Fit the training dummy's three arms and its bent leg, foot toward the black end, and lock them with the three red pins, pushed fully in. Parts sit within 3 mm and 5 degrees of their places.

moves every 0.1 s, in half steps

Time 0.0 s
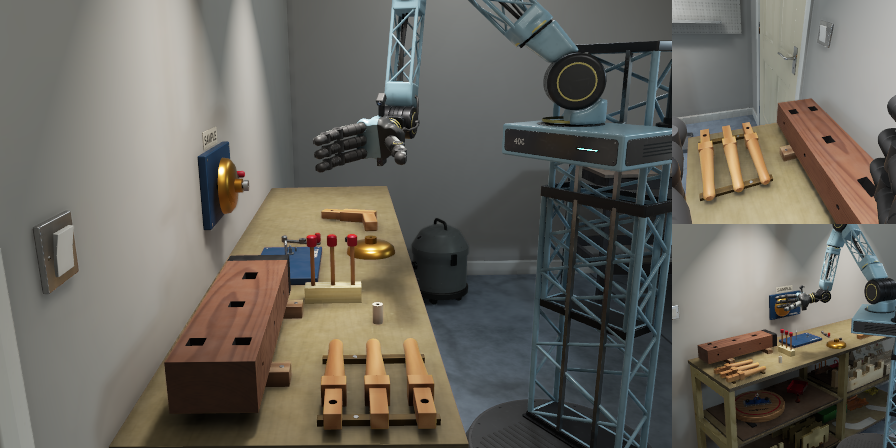C515 R513547573461517409408498539152t500408676i530590678m500590678r470590678e562423654

hold
R500500497501494502500t500503500i500497500m500497500r500497500
R499500496504486502500t500507500i500493500m500493500r500493500
R501504489507474502500t500510500i500490500m500490500r500490500
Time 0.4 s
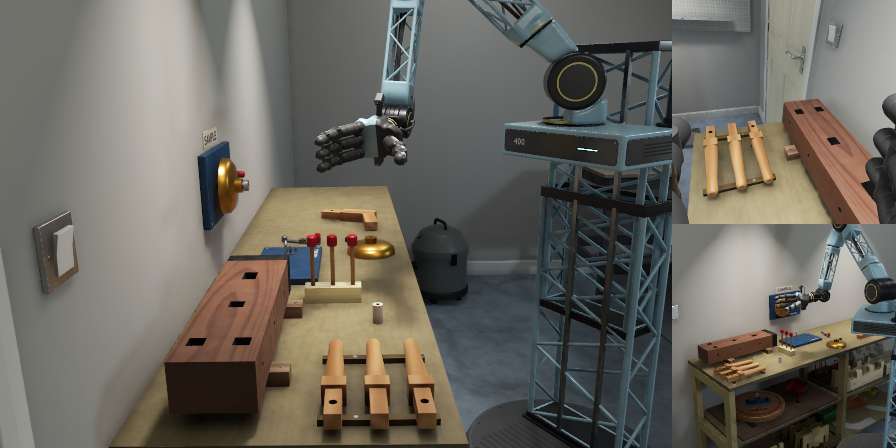C515 R513547573468518407405497532148t500413677i530584679m500584679r470584679e562423654

R502510477509462505500t500510499i500490499m500490499r500490499
R503520469512452508500t500509499i500490499m500490499r500490499
R503526463515448511500t500507500i500490500m500490500r500490500
R505530459516448513500t500507500i500490500m500490500r500490500
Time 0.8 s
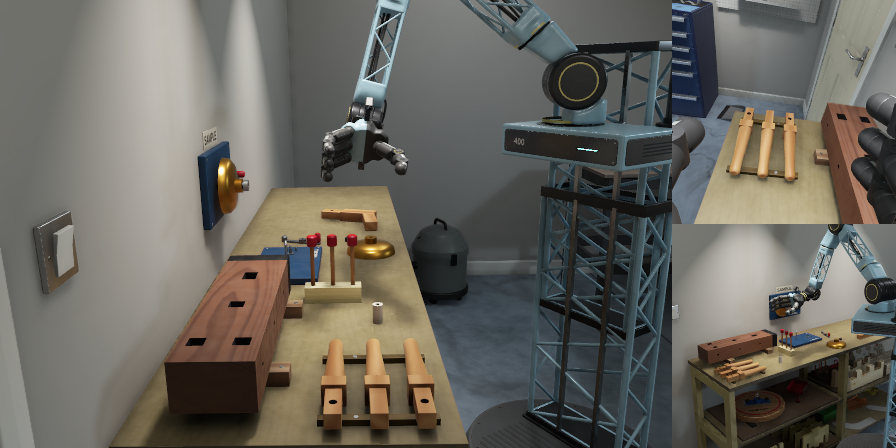C515 R514551566500526403401489497125t500423676i530571678m500571678r470571678e558427650

R507532455517448514500t500507500i500489500m500489500r500489500
R507534455517448517500t500507500i500489500m500489500r500489500
R507534455514448520500t500508499i500489500m500489500r500489500
R508534454512448521500t500508499i500489500m500489500r500489500
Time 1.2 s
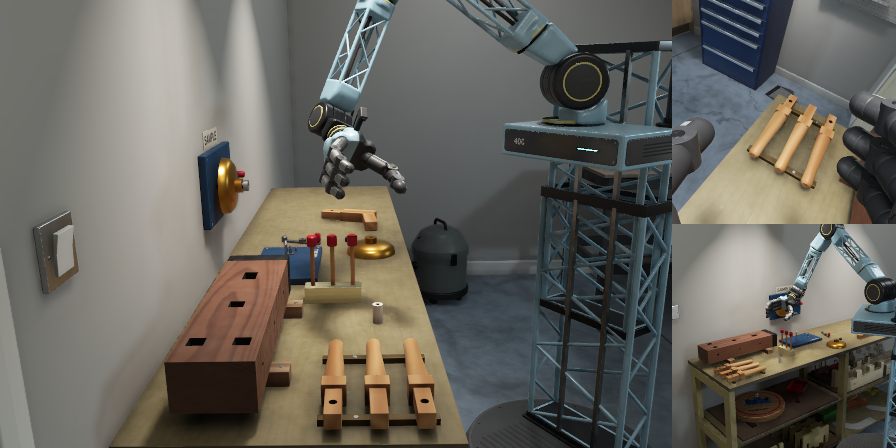C515 R517559556532538414412479457102t500432676i530558678m500558678r470558678e551433639

R510534453514450522500t500509499i500489500m500489500r500489500
R509534451513452525500t500509500i500488500m500488500r500488500
R511534451512452527500t500510500i500488500m500488500r500488500e493520420
R511534451510452528500t500511500i500488500m500488500r500488500
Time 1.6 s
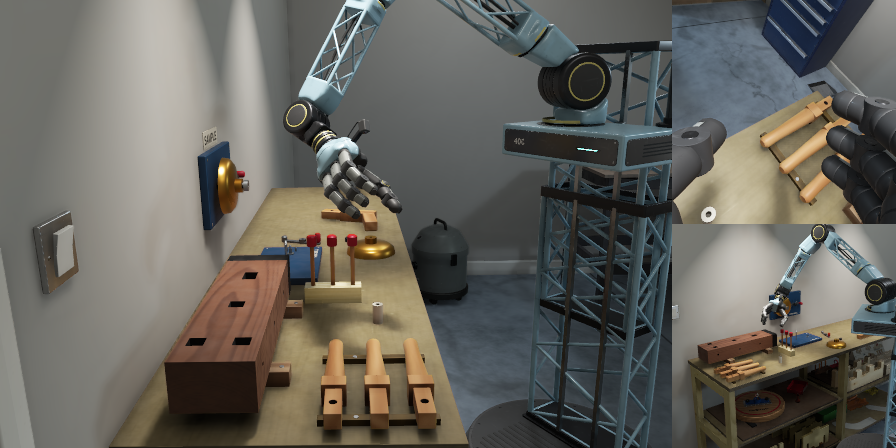C515 R519567547553553434439470427078t500442676i530544678m500544678r470544678e547438624

R511534451509452529500t500510500i500489500m500489500r500489500
R513534453506452532500t500510500i500495500m500495500r500495500
R513534453504454533500t500511500i500495500m500495500r500495500
R513532453504454533500t500512500
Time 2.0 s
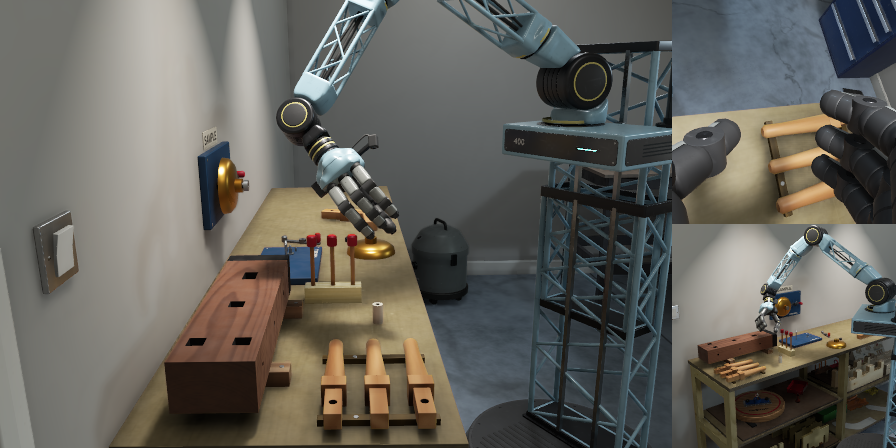C515 R522575537558569456477463410058t500454676i530536678m500536678r470536678e548442609

R514532454503454534500t500512500
R514534454500456534500t500508499i500495499m500495499r500495499
R517534455498456535500t500501500i500499500m500499500r500499500
R517534455497456537500t500501500i500501500m500501500r500501500e532492442
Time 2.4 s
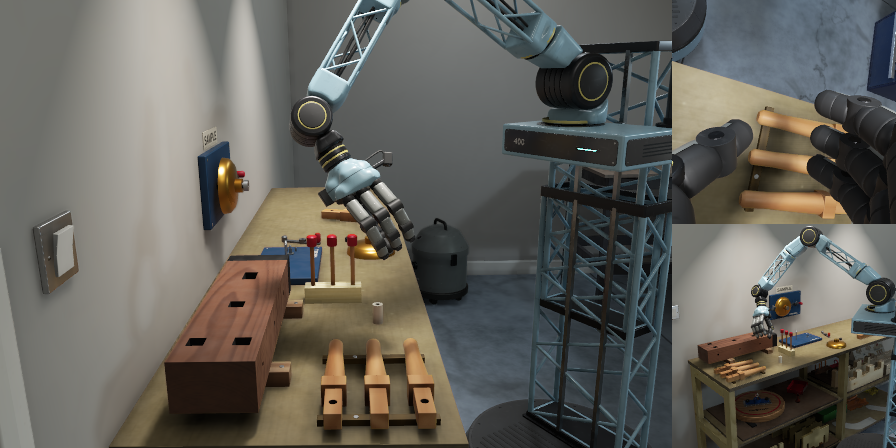C515 R524583527551582475518461409047t500462675i530532678m500532678r470532678e552443596

R515532453494456536500t500501500e533490446
R517532455491456536500
R516532457488458536500
R516532457488458536500
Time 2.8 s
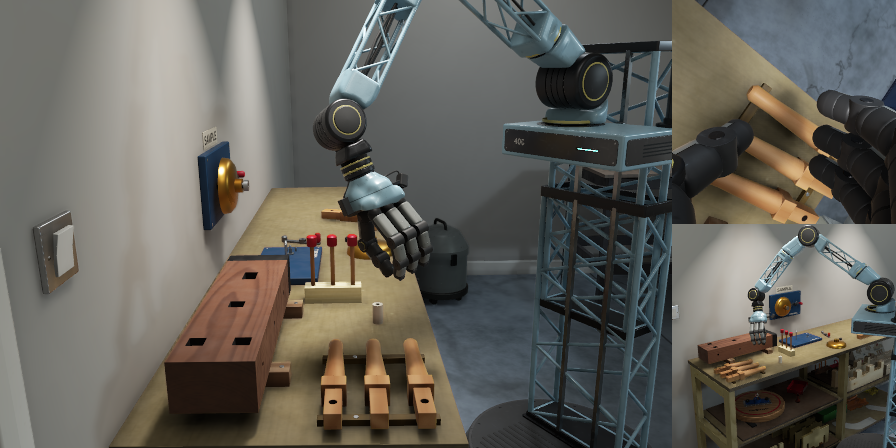C515 R527590518534592483555465424048t500463675i530534678m500534678r470534678e558441586

R517530455488458536500
R518532456486456536500
R516532457483456533500
R515532459482458531500
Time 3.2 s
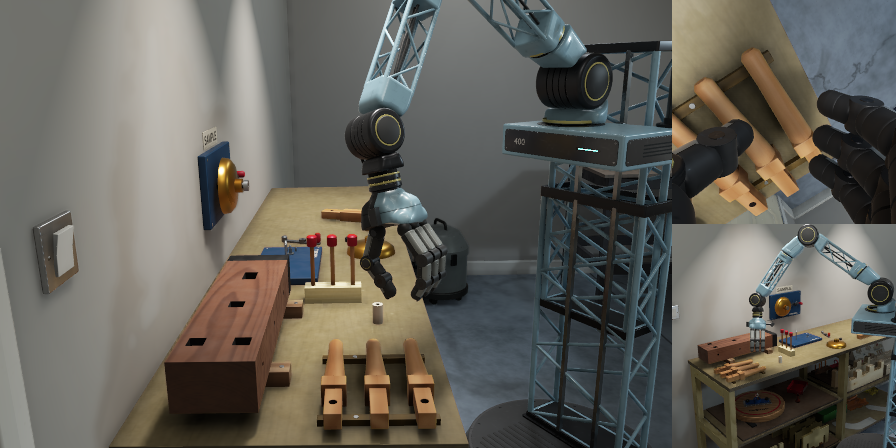C515 R530597508517597481584476451048t500463675i530534678m500534678r470534678e561441581

R516532457480458532500
R516532457479458531500
R516532460479458531500
R513530468481462527500
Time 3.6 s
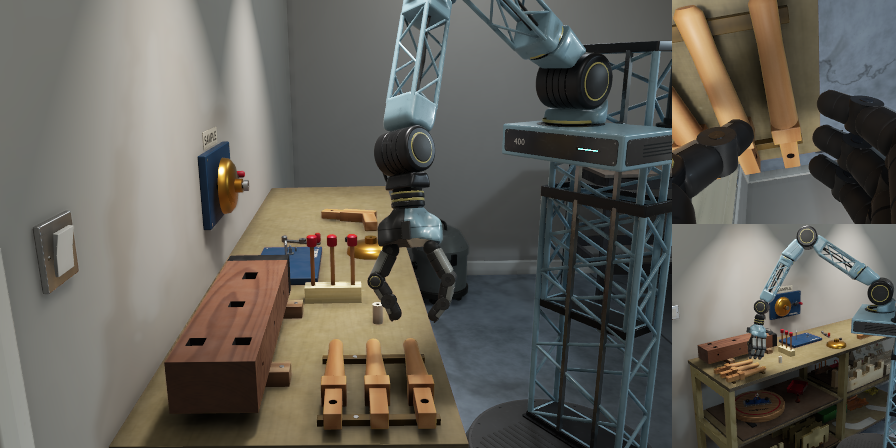C515 R533605499503595470598492483048t500463675i530534678m500534678r470534678e560443579

R509526477483468520500
R506522485487478513500
R502520493492490506500
R502514496497496503500
